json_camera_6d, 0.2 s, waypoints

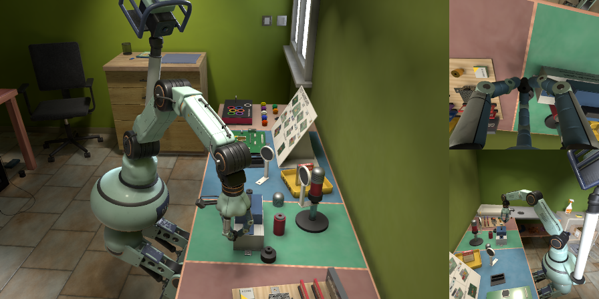R 25 242 1008, 2 88 48, 41 -44 80, 17, tips 0 -16 145, 14 8 145, -15 9 146. Base. Camera 820, -2 -88 -48
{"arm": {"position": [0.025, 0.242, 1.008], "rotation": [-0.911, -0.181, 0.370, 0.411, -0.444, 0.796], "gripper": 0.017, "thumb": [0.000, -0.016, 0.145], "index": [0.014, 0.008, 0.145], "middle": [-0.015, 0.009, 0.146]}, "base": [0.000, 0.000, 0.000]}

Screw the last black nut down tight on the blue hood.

{"arm": {"position": [0.048, 0.219, 1.031], "rotation": [-1.000, 0.018, 0.005, -0.004, -0.482, 0.876], "gripper": 0.002, "thumb": [0.000, -0.002, 0.139], "index": [-0.003, -0.002, 0.135], "middle": [0.003, -0.002, 0.135]}, "base": [0.000, 0.000, 0.000]}
